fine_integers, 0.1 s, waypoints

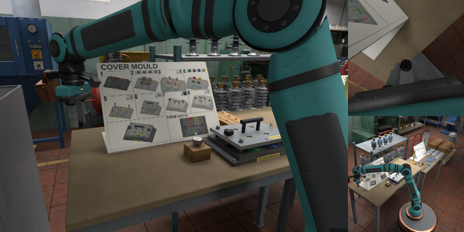R 782 265 87, 0 0 -100, -67 74 0, 29. Base. Camera 81 434 315, 75 -60 -30, -62 -78 1
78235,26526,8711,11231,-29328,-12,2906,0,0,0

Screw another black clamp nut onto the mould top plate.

71211,25711,13711,14785,-27709,20,1921,10,-39,5
